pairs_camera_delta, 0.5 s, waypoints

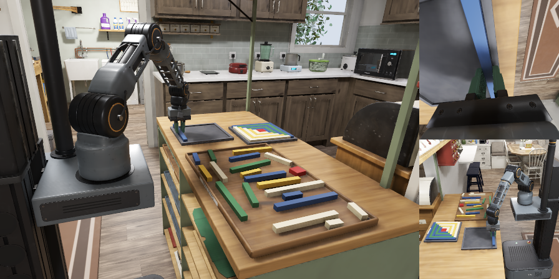R -140 -47 1260, -2 93 37, -94 10 -32, 17. Base. Camera 435, 2 -94 -35

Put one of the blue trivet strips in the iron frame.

position x=-1 y=+6 z=+1 rotation rx=-1.3 ry=+0.3 rz=-0.6 grip=+15 | base forward=+0 left=+0 turn_left=+0.0
